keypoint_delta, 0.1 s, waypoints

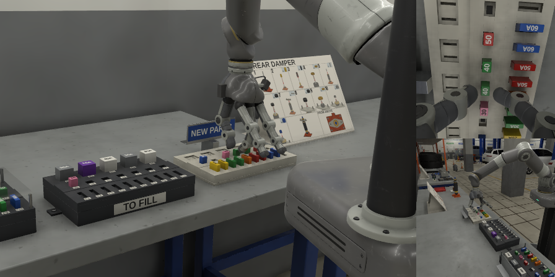R 88 396 1280, 1 100 -2, 62 -2 -78, 19, tips 0 -23 176, 30 122 159, 0 20 178, -30 125 157. Camera 1317, 1 29 96, 100 -4 0

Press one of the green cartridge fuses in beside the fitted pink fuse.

R500507500502500497497500504t500500500i500504496m500500500r500500500
